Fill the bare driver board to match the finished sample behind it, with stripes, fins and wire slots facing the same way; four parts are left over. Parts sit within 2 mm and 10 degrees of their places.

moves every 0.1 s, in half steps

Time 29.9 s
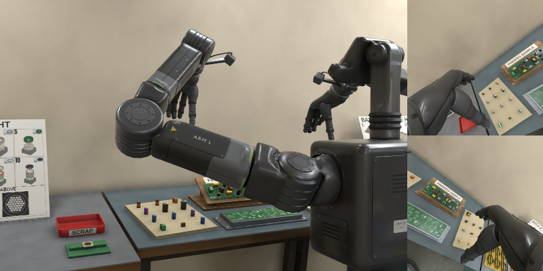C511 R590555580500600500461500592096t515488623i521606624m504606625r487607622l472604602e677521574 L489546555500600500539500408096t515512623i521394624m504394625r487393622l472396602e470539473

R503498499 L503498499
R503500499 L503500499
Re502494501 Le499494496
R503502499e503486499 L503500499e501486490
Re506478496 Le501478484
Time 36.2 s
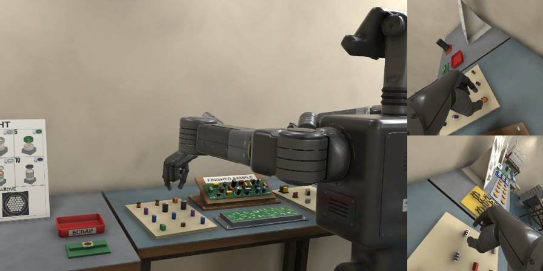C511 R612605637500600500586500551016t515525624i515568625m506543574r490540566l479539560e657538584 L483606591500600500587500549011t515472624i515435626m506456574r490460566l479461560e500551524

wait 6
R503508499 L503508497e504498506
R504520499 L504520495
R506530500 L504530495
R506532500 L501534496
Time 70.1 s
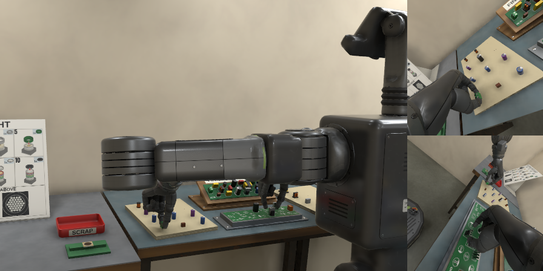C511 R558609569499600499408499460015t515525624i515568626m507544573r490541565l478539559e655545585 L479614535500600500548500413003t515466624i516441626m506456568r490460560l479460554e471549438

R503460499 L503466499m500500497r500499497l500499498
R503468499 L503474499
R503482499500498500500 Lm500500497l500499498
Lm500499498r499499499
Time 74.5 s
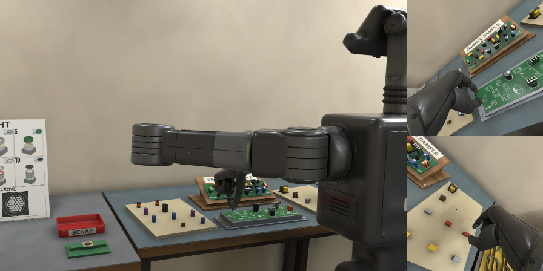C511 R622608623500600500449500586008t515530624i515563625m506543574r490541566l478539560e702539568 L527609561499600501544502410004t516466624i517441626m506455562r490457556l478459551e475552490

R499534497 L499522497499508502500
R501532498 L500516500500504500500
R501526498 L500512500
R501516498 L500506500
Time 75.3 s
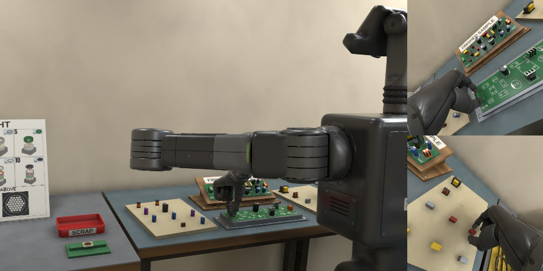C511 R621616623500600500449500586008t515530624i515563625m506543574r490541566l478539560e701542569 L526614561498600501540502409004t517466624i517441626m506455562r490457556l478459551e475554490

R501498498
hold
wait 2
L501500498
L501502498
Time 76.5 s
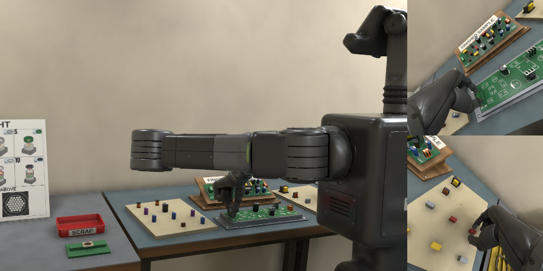C511 R621616623500600500449500586008t515530624i515563625m506543574r490541566l478539560e701542569 L526614561498600501540502408004t517466624i517441626m506455562r490457556l478459551e475555490

Lt499500500i500501500
Rt500505500i500495500 Lt500501500i500499500
Rt500504500i500495500 Lt500501500i500498500
Rt500504500i501495500 Lt500502500i500498500
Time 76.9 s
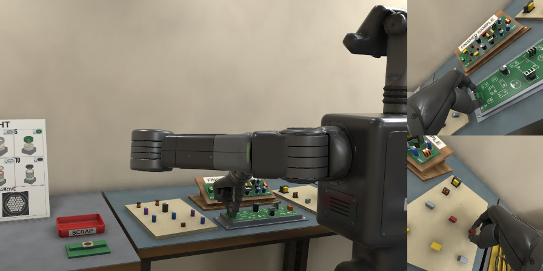C511 R621616623500600500449500586000t515535624i516558626m506543574r490541566l478539560e701542569 L526615561498600501540502409007t516468625i517439626m506455562r490457556l478459551e475555490

Rt500504500 Lt500502500i500498500
Rt501505498i501494498m500500499r500500499l501500499 L501498498t500505500i500494500m500501504r500500503l500500502
Rt501511495i502488495m500500497r500500497l501500497 Lt499504500i499495500r500501504l500501503
Rt502517493i503483493 Lm500502507r500503504l501502506
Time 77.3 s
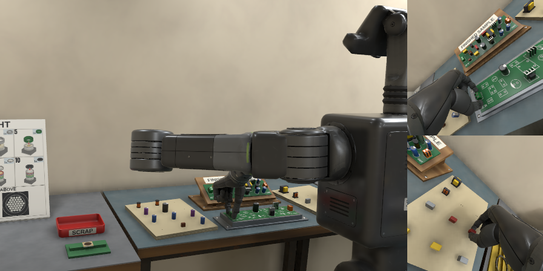C511 R621616623500600500449500586000t515537624i516556625m506544573r490541565l479539559e701542569 L526615561498600501540502409013t516473625i517434626m506456566r490458558l478459553e475555490

Ri503485494m500500497r500500497l501500497 Lm500501507r500502505
Rm500500497r500500497l501500497 Lm500500506r500500504l500500503
Ri502484493m500500497 Lr500499503l500500502
R499496497m500500497r500500497l500500498 L501494498m500500502r500500502l500500502
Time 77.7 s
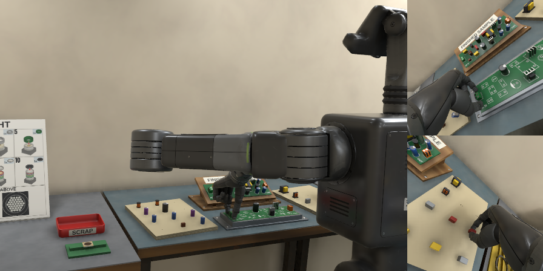C511 R621616623500600500449500586000t515538624i518556625m506544569r490540561l479539555e701542569 L526615561498600501540502409014t515474625i516433626m506456573r490459564l478460558e475555490

R499492497m500500497l500500498 L501490498r500500502
R499482497m500500497r500501497l500501498 L501478498
R501470498 L499464497r500500501
R501464498m500500497r500501498l500501498 L499456497
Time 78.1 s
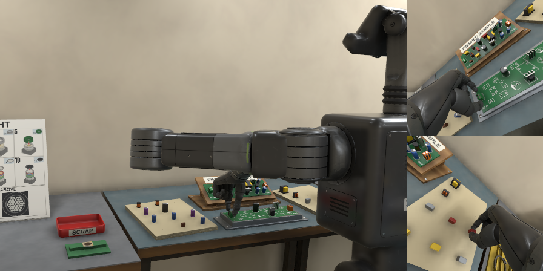C511 R621614623500600500449500586000t515537624i517556625m506544566r490541558l479540553e702541568 L527611561498600501540502408014t515474625i516433626m507457574r490459565l478460559e474553490

R501464498 L498458499
R499474497 L501470498
Rt503516495i502485494m500501499r500501499l500501499
hold
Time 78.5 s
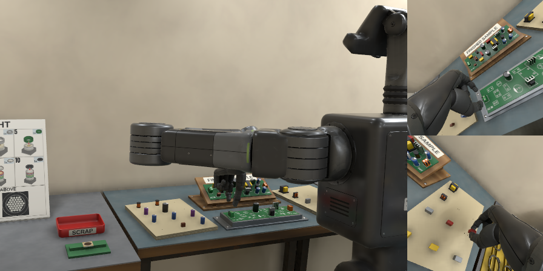C511 R621609623500600500449500586000t515537624i517556625m506544563r490542557l478541551e702540568 L526605561498600501540502409014t515474625i516433626m506457574r490460566l479460559e474551489

hold
R501496498
R499496497 L499498497t500501500i499499500
R487490489e492492506 L490492499500494500500
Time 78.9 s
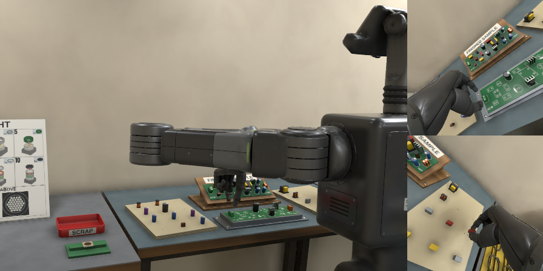C511 R621609623500600500449500586000t515538624i518556625m506545563r490542556l478541551e702540568 L526605561498600501540502409014t515474625i515433626m507457574r490460566l479460559e474551489

R469484477502502501500e484486511 L479486501500488500500e498490499
R445478461502504501500 L461480504500478500500e496484494
R424476448502506501500 L445476507500472500500
R409480439502508501500 L432482507501466498500
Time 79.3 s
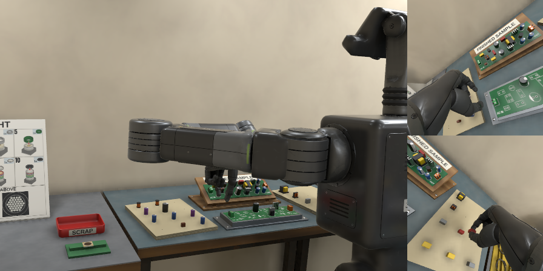C511 R610605615499600501452499588000t515538624i518556625m506545563r490542556l478541551e697537571 L518602562498600500554501416015t515475625i515432626m507457574r490460566l479460559e473549488

R403484435502508501500 L430486509501466498500
R402486432502506501500e412486539 L427488510500464500500
R404490433502506501500t504515494r499501499e404488536 L427490510500464500500
R402492432502508501500e395490533 L427494510500464500500
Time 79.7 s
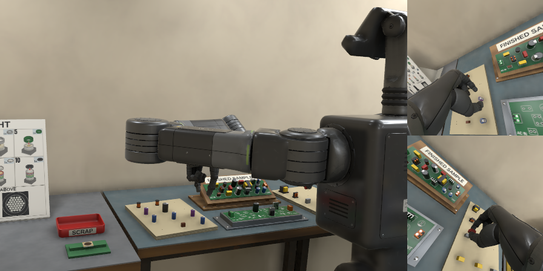C511 R590603603499600503456497590000t516538624i518556625m506545563r490543556l478541551e681535579 L504600565499600500573501432015t515475625i515432626m507457574r490460566l479460559e472548486

R402496432502508501500e386496528 L427498510500464500500
R402496432504508501500e384494521 L427498510500464500500
R404500433504506501500e378504513 L430502509500464500500
R406502434504506501500e380506505 L432504509500464500500
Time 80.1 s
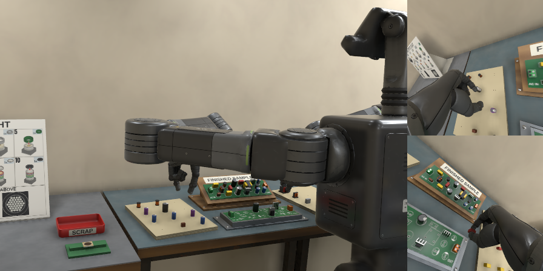C511 R570603590499600505461495592000t516538624i518556625m506545563r490543556l478541551e658534584 L489600567500600500588500452015t515475625i515432626m507457574r490460566l479460559e472548486

R409508437501506503500e384508496 L436508509500466500500
R421512445501506503500 L444512509502470501500
R437512454501506503500 L454514506501476503500
R460512468 L472512503499484502500
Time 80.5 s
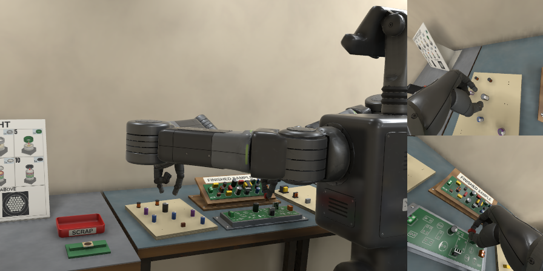C511 R555606580498600506465494593000t516538624i518556625m506545563r490543556l478541551e638537582 L478603569500600500595500469015t515475625i515432626m507457574r490460566l479460559e473549487

R478508482 L487506502500490500500
R494504494
hold
L503496499
hold
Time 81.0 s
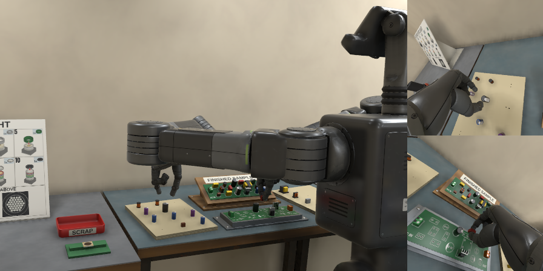C511 R553607579498600506465494594000t516538624i518556625m506545563r490543556l478541551e634538582 L477604569500600500596500472015t515475625i515432626m507457574r490460566l479460559e473550488

hold
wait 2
R504498499 L504496501
hold
R504498499
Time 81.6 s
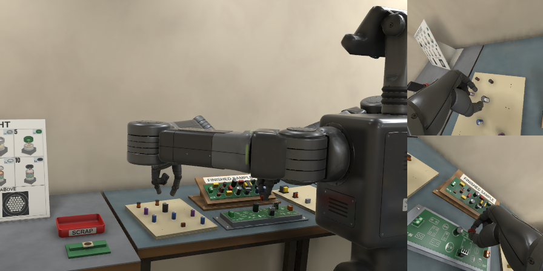C511 R553607579498600506465494594000t516538624i518556625m506545563r490543556l478541551e634538582 L477604569500600500596500472015t515475625i515432626m507457574r490460566l479460559e473550488

hold
L503498499
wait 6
R503508499501498498500 L503508499
R503518499501496498500 L503518499
R503524499 L503530499
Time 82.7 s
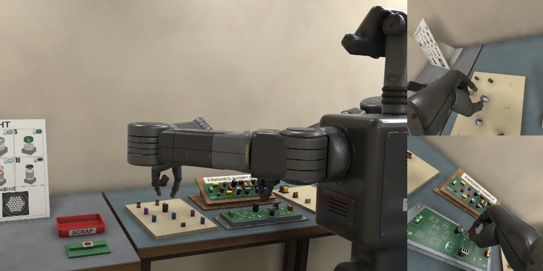C511 R554608579499600506464494593000t516538624i518556625m506545563r490543556l478541551e634539582 L477606569500600500596500472015t515475625i515432626m507457574r490460566l479460559e474551488

R502522501500498500500 L503532499
R502518501 L503532497
R503512499 L503524499
R504506499 L503516499
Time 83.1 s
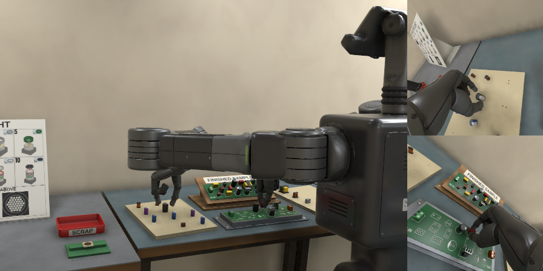C511 R553612579499600506463494593000t516538624i518556625m506545563r490543556l478541551e634542582 L477612569500600500596500472015t515475625i515432626m507457574r490460566l479460559e474553488

R504506501 L503508499
R504504501 L503502499
R502504501
hold
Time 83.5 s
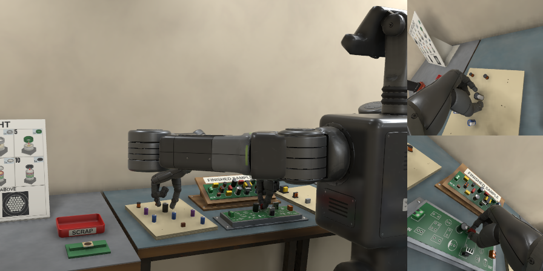C511 R554614579499600506463494593000t516538624i518556625m506545563r490543556l478541551e634543582 L477614569500600500596500472015t515475625i515432626m507457574r490460566l479460559e474554488

R503500499
Re499494502
Le499494504
hold
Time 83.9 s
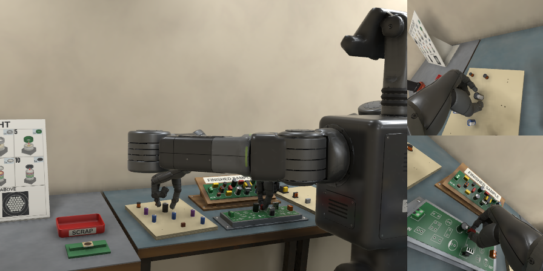C511 R554614579499600506463494593000t517538624i518556625m506545563r490543556l478541551e633542582 L477614569500600500596499472015t515475625i515432626m507457574r490460566l479460559e474554489

hold
hold
R503500499
R503502499
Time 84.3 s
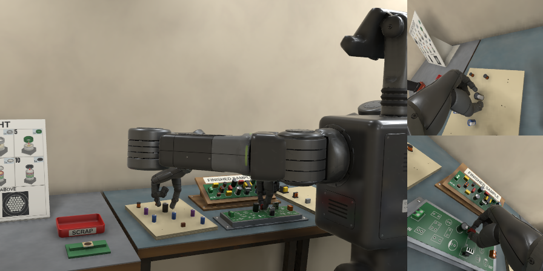C511 R554614579499600506463494593000t517538624i518556625m506545563r490543556l478541551e633542582 L477614569500600500596500472015t515475625i515432626m507457574r490460566l479460559e474553489

hold
hold
hold
Rt502508497i500492497 Lt500494500i501507500
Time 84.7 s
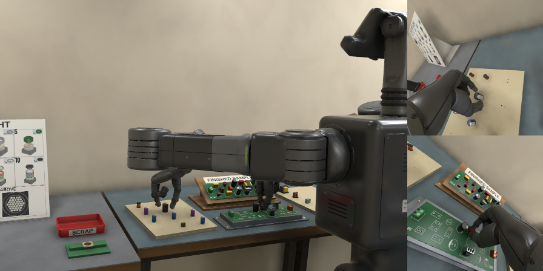C511 R554614579499600506463494593000t517538624i518556625m506545563r490543556l478541551e633542582 L477614569500600500596500472015t515475625i515432626m507457574r490460566l479460559e474553489

Rt500499500i500499500
Ri500501500 Lt500494499i501508499
Rt500499500i501502500 Lt500494499i500508499
Rt500498500i500502500 Lt500499499i500503499
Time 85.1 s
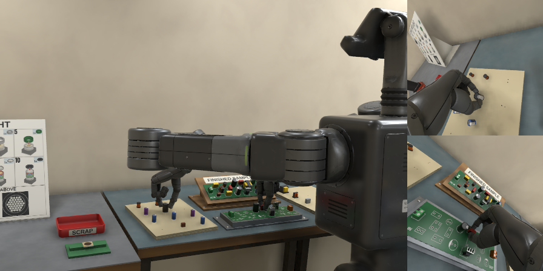C511 R554614579499600506463494593001t516536624i517558626m506545563r490543556l478541551e633542582 L477614569500600500596500472006t515469624i516439626m507457574r490460566l479460559e474553489

Rt500497500i500502500 Lt500492498i501508497m500500499r500500499
Rt500496500i499504500m500499504r500499504l500499503 Lt501486496i502514495m500500497r500500497l500500497
Rt499496500i499504500 Lt502482494i503517494l501500497
Ri499503500m500497505r500498507l501498506 Lm500500497r500500497
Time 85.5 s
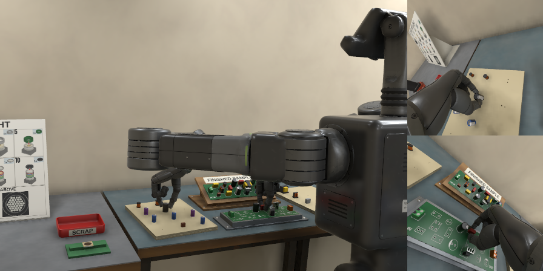C511 R554614579499600506463494593006t516532624i517562626m506544566r490542559l478541553e633542582 L477614569500600500596500472005t515468624i516441625m507457571r490460563l479460557e474553489

Ri499501500m500500507l501499503 Lm500500497r500500497l501499498
R501496498r500501503 L503494499m500500497l500500498
R501490498i499500500r500500502l500500502 L503492499m500500497r500500497l500500498
R503478499m500500502r500500502 L503482499m500500497l500500498
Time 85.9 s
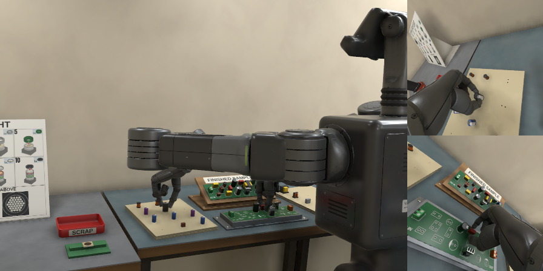C511 R554614579499600506463494593008t516530624i516563626m506544573r490541563l478539556e633542582 L477614569500600500596500472004t515468624i516440626m507456568r490460560l479460554e474553489

R503462499r500499503 L503470499m500500497r500499497l500499498
R503456499m500500501r500500501l501500502 L503464499
R503460499r500499501 L503466499t502484495m500499497l500499498
R502470501 L503474499r500499498
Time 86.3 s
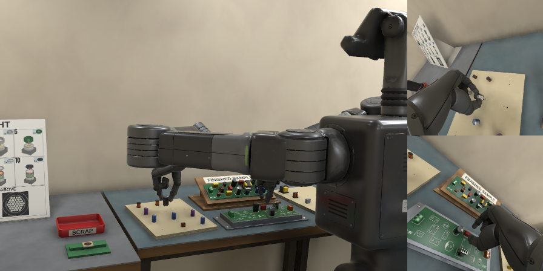C511 R554607579499600506463494593008t515530624i515563626m506543574r490541566l479539559e635538582 L477608569500600500596500472004t515468624i516440626m507456565r490459557l478459552e473551488

L502484501
R503494499
R503498499e500496500 Lr499498499l500499500
Re500496500
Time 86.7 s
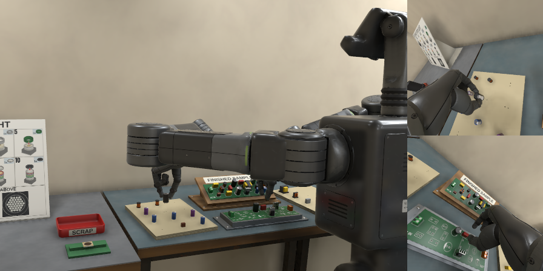C511 R554605579499600506463494593008t515530624i515563626m506543574r490540566l479539559e635537582 L477606569500600500596500472005t515468624i516441626m507455563r490458556l478458551e473551488

hold
R504498499t500497501i500503500 L504496499500502500500
R510494503500504500500t500495501i500505500 L513492498500512500500
R518488510498512499500t500495500 L523488499499528502500
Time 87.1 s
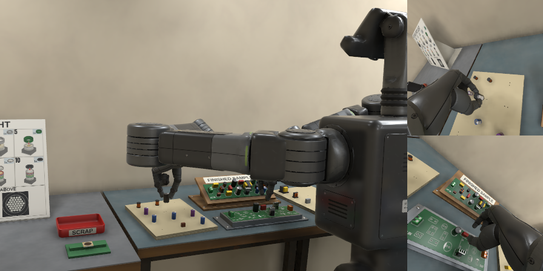C511 R554605580499600506464494593012t515528625i516566626m506543574r490540566l479539559e635537582 L478606569501600500595499470005t515468624i516441626m507455563r490457556l478458551e473551488

R530484518497522501500 L539484498501548503500
R540482526499530502500 L552482496502566501500e488488458
R547486530500534500500 L563482495500578500500e488486454
R551488531498536499500 L568482497500582500500e489490456
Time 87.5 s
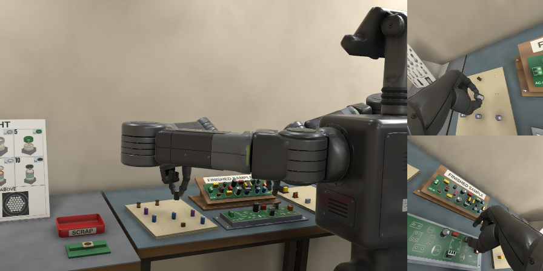C511 R561602584499600505481495598016t515525624i516568626m506543574r490540566l479539559e639535583 L487603569500600500575500434005t515468624i516441626m507455563r490457556l478458551e471549481

R552492534498538499500 L570488498500584500500e491496463
R552492534498538499500 L570488498503584499500e492496466
R552494534498538499500 L570490498503586499500
R552496534498536499500e520498502 L569490495501584498500
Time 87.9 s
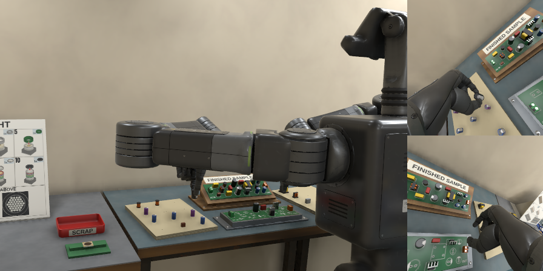C511 R571601591500600504507496600016t515525624i516568626m506543574r490540566l479539559e644536583 L500602568500600501527501404005t515468624i516441626m507455563r490457556l478458551e469548475

R552496534500536500500e525494502 L571490496501584498500
R552498534500536500500 L570492498501584498500
R554500534498538499500 L570494498503586499500
R552502534498538499500 L570496498501586498500
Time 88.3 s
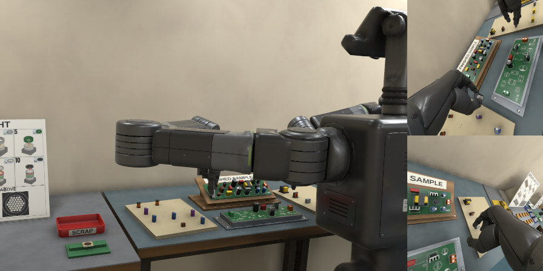C511 R581601597501600503532497595016t515525624i516568626m506543574r490540566l479539559e649536584 L514601568500600501471501404005t515468624i516441626m507455563r490457556l478458551e470547475

R552500534498538499500 L570496500501586498500
R552500534500538500500 L572498498501586498500
R555502533499538502500e523502501 L570500498501586498500
R555504533499538502500e523490499 L570500498501586498500
